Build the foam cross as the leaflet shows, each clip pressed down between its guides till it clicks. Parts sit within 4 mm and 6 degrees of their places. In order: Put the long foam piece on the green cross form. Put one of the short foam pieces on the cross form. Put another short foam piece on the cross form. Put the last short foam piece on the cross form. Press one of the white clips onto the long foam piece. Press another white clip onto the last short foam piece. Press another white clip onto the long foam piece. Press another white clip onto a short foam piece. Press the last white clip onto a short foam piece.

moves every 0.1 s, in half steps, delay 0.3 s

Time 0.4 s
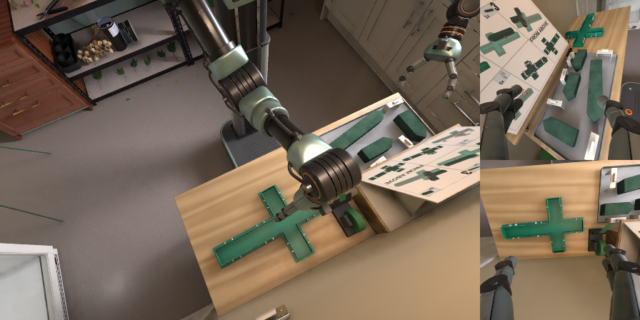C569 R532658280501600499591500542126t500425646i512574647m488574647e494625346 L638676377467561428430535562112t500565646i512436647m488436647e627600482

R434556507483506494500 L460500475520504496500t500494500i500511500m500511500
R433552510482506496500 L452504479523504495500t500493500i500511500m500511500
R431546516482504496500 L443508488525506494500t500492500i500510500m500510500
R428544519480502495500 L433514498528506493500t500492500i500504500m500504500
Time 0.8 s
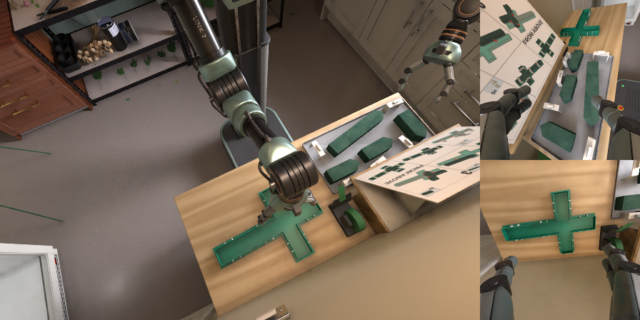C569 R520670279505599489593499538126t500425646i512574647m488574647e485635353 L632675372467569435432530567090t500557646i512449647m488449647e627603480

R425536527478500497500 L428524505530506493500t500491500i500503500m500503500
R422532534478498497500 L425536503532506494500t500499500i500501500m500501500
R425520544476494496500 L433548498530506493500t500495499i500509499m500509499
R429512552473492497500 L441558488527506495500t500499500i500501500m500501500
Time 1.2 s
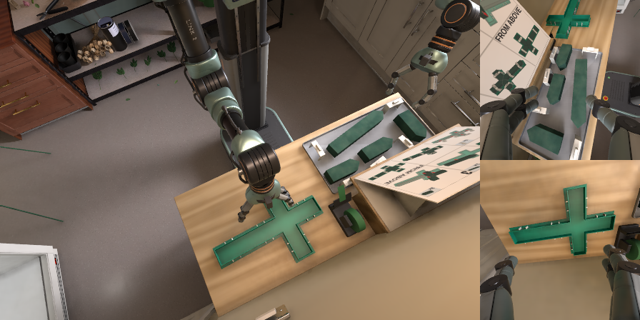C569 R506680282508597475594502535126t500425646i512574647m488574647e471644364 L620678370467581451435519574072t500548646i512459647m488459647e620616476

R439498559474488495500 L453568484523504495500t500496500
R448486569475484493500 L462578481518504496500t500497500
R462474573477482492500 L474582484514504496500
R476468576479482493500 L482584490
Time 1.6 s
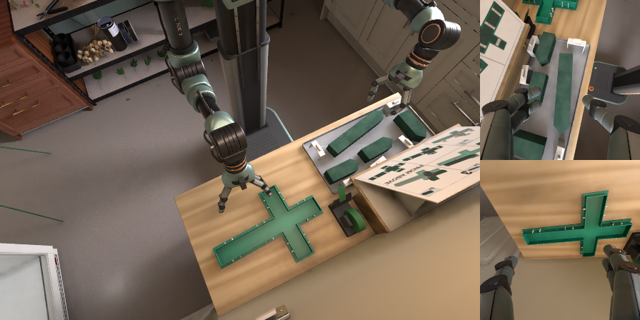C569 R491684291511590459592506539126t500425646i512574647m488574647e452650382 L607689369469590469439506579063t500543646i512463647m488463647e603637465

R488468564486484493500 L491572497504500499500
R496474547491488495500 L498552499503500499500
R501484528495492496500 L500530500
L500512500
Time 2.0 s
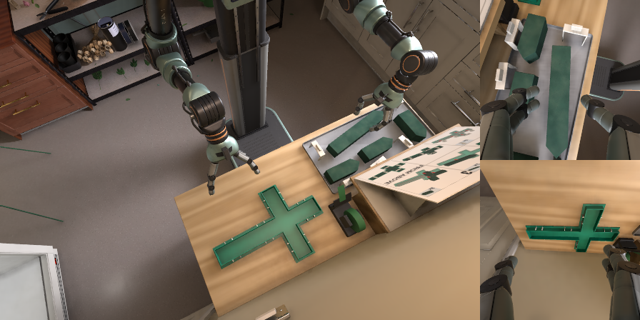C569 R484678306522582447587508549126t500425646i512574647m488574647e431646401 L602706366470592477441500580063t500541646i512461647m488461647e587646452

R499498502
hold
hold
hold
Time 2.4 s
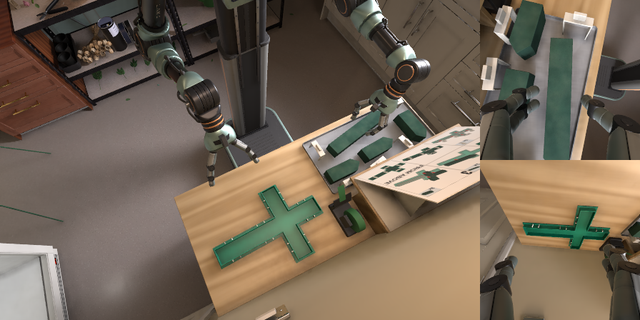C569 R485675311526580446585508553126t500425646i512574647m488574647e424642406 L602712366470593478441500581063t500541646i512461647m488461647e585647449

hold
R497498503 L499496504
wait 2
L499500502
L500512500
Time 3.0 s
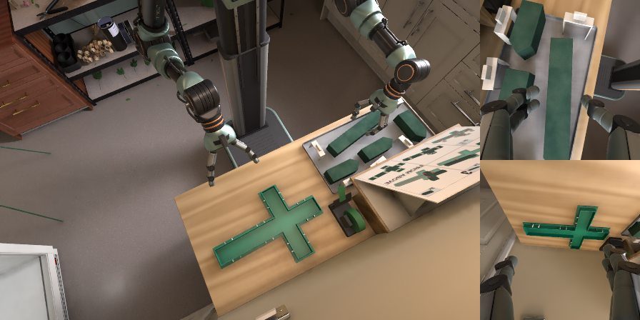C569 R485675311526580446585508553126t500425646i512574647m488574647e424642406 L602712366470593478441500580063t500541646i512461647m488461647e585647450

L501526498
R499498502 L500538500
L500542500
L499538502498498499500
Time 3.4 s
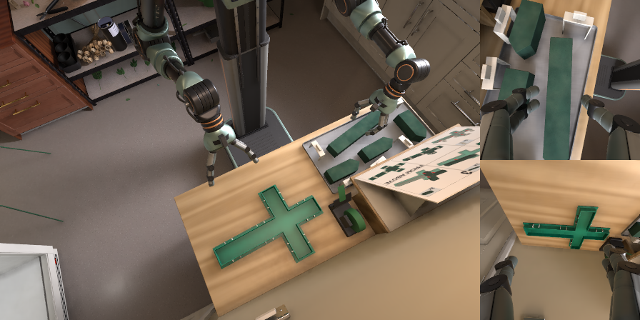C569 R484675311526580446585508553126t500425646i512574647m488574647e423642406 L602713366470593478441500580063t500541646i512461647m488461647e585647450

L497530501
L499520504t500494499i500505499m500505499
L499510502t500497500i500502500m500502500
L499504502t500492499i500507499m500507499
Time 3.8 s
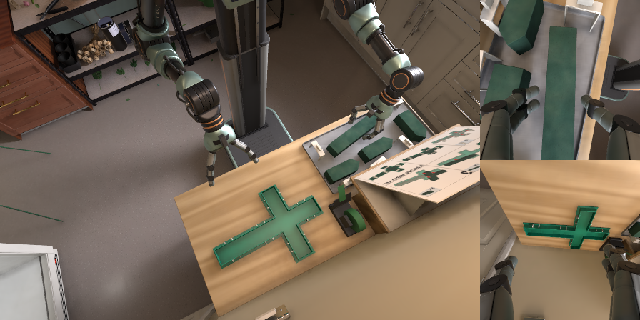C569 R484675311526580446585508553126t500425646i512574647m488574647e423642406 L602721366470593478440500580063t500541646i512461647m488461647e583648447

Lt500501500i500499500m500499500
R499498502 Li500499500m500499500
Lt500496500i500504500m500504500
Lt500495500i500505500m500505500
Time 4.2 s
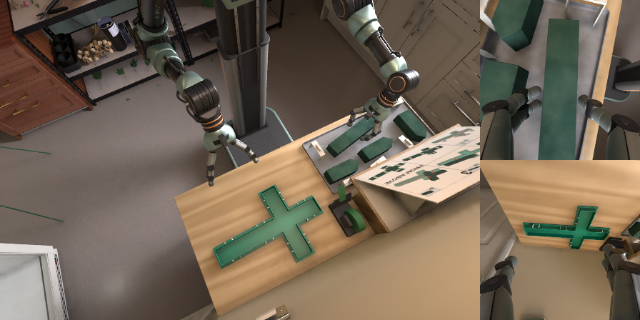C569 R484675311526580446585508553126t500425646i512574647m488574647e423642406 L602725366470593477440500580055t500536645i512464646m488464646e583648446

hold
Lt500501500i500505500m500505500
Lt500496500i500503500m500503500
Lt500485497i500510498m500510498
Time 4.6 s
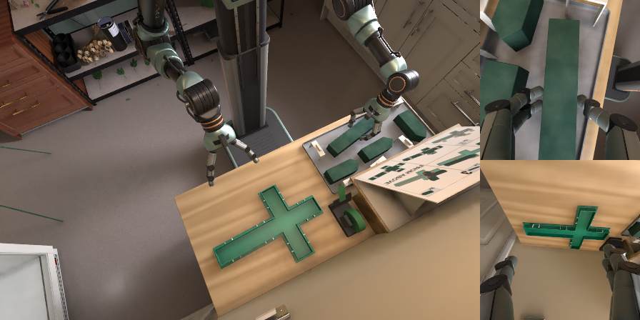C569 R484675311526580446585508553126t500425646i512574647m488574647e424642406 L602725366470593477440500580048t500533645i512468646m488468646e583648446

Lt500475493i500517496m500517496
Lt500474491i500519495m500519495
L499496502t500474490i500521494m500521494
L500486500t500475491i500521494m500521494
L500470500
L500448500
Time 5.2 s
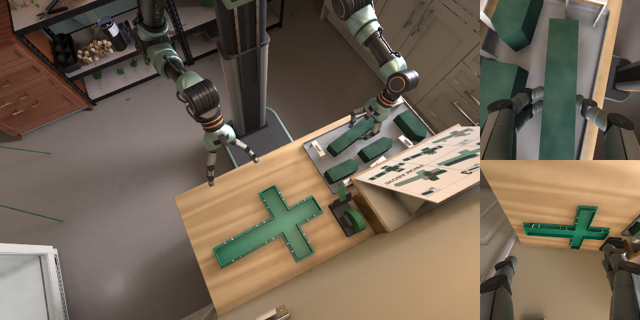C569 R484675311526580446585508553126t500425646i512574647m488574647e424642406 L602725366470593477440500580042t500529645i512470646m488470646e583648446

L499428504
L499420504
L499424502
L499442502
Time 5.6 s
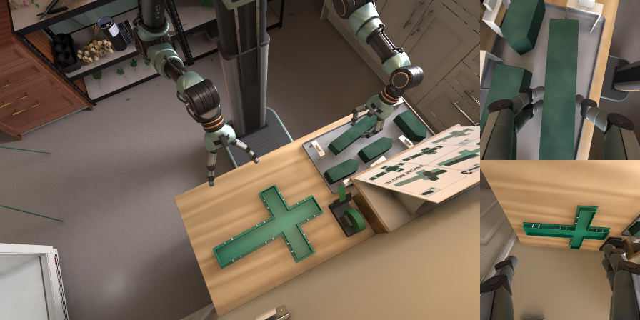C569 R485675311526580446585508553126t500425646i512574647m488574647e423642406 L602718366470593477440500580041t500529645i512471646m488471646e583648448

L500458500
L499478502
hold
hold
